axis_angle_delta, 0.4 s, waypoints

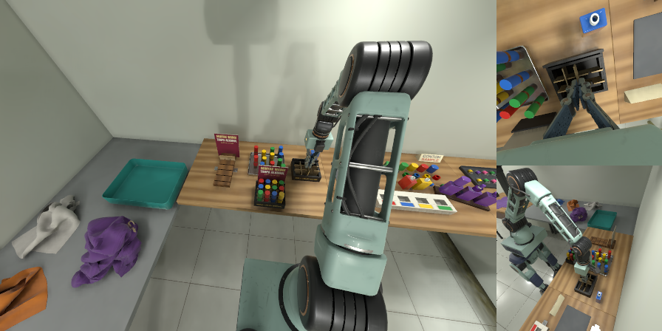R 557 -86 77, 0 -1 -100, 2 -100 1, 2. Base. Camera -3 144 680, 65 7 -76, 11 -99 0

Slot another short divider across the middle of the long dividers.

position: -0.1 0.0 -0.5; rotation: 0.98 0.22 0.00 0.5; gripper: 0.0
base: 0.0 0.0 0.0
